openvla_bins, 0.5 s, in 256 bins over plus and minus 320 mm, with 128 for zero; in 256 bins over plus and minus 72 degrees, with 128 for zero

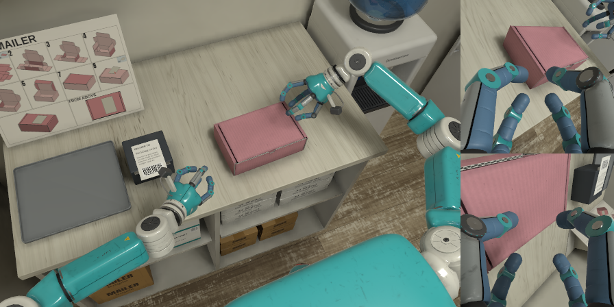R 170 -128 1126, -73 51 45, -64 -74 -19, 54, tips 0 -34 123, 33 0 123, 0 34 123, -33 0 123. L -73 54 1004, 39 -56 73, 38 -63 -68, 29, tips 0 21 123, 21 0 123, 0 -21 123, -21 0 123. Base. Camera 1901, 2 -52 -85

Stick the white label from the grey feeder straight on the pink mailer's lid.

128 128 128 128 128 128 110 128 128 128 128 128 128 128 128 128 128 128 128 115 117 123 152 95 145 59 128 128 128 128 128 128 128 128 128 128 128 128 128 128 128
